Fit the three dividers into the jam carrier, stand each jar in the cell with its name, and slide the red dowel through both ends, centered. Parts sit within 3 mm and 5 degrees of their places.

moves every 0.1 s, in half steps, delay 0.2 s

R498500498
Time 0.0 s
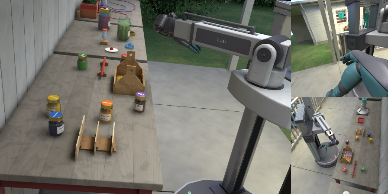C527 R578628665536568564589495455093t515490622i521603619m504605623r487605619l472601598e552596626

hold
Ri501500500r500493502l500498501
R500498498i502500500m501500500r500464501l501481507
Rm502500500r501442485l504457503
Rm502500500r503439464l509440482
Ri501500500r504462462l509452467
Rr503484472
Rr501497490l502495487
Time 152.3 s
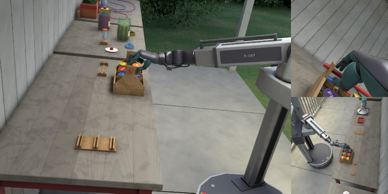C527 R503650617430571493429429498030t515524622i523569624m506570623r492530570l482531562e579625614

Rr499501503l500501502
Rr499501503l500501503
Rr499501503
Rr500501503
hold
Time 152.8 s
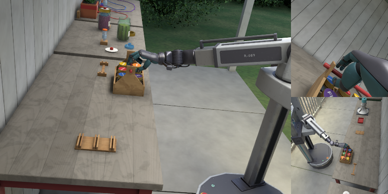C527 R503650617430571493429429498030t515525622i523570623m506570623r491531576l482533568e579625614

Rr500500501l500500501
R500498498l500500502
R512488500
R525474501
R533462502
R535454504
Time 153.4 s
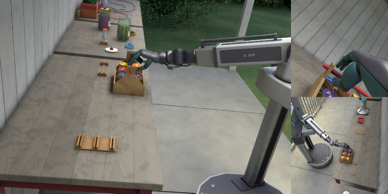C527 R506647617430571493429429498030t515525622i523570623m506570623r491531578l481533570e582623614

R533444504
R529438501
R522446500
R516460499
R506480501
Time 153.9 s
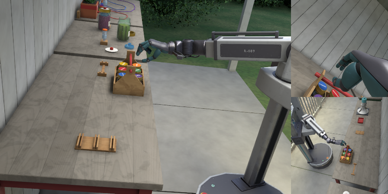C527 R515632618430571493429430498030t515525622i523570623m506570623r491531578l481533570e590611614

R500494500
hold
hold
hold
hold
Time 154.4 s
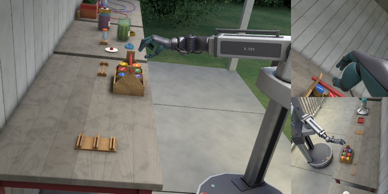C527 R516630618430571493429429498030t515525622i523570623m506570623r491531578l481533570e592609614

hold
hold
hold
hold
hold
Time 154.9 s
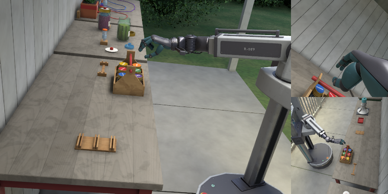C527 R516630618430571493429429498030t515525622i523570623m506570623r491531578l481533570e592609614

done
